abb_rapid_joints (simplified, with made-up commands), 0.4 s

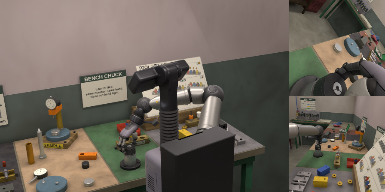R joints 138 47 54 117 145 50 134, 385 -20 80, 0 1 -100, -2 100 1, 42, tips 2 12 103, 22 67 105, 6 67 105, -9 36 47. Torso joints 634. Base. Camera -961 700 867, 81 -48 -34, -53 -85 -4
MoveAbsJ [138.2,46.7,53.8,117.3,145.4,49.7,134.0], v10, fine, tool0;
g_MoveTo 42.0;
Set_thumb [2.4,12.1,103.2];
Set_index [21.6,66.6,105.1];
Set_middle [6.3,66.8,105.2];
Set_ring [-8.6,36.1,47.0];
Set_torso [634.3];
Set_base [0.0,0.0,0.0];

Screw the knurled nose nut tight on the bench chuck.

MoveAbsJ [139.9,47.1,52.6,118.7,144.4,48.3,136.9], v20, fine, tool0;
g_MoveTo 26.5;
Set_thumb [24.2,38.4,97.5];
Set_index [17.3,53.1,103.2];
Set_middle [4.1,55.6,103.1];
Set_ring [-8.6,36.2,47.0];
Set_base [-0.1,0.0,0.0];
